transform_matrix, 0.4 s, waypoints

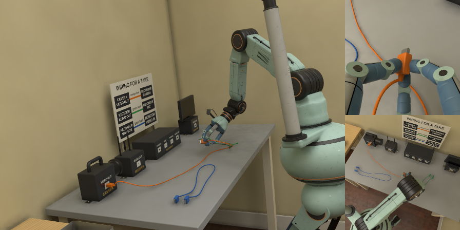R 454 118 79, 22 81 -55, 61 -55 -57, 11, tips 0 -9 143, 7 12 147, -13 11 149. Base. Camera -801 1381 587, 75 -64 -20, -66 -74 -12
matrix: 0.761 0.611 0.218 0.454 0.213 -0.552 0.806 0.118 0.613 -0.567 -0.550 0.079; gripper: 0.011; thumb: 0.000 -0.009 0.143; index: 0.007 0.012 0.147; middle: -0.013 0.011 0.149
base: 0.000 0.000 0.000

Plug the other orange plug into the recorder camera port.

matrix: 0.927 0.263 0.267 0.516 -0.112 -0.483 0.868 0.156 0.358 -0.835 -0.418 0.079; gripper: 0.000; thumb: 0.000 0.009 0.131; index: -0.001 -0.007 0.139; middle: -0.010 -0.002 0.145
base: -0.001 0.000 0.000
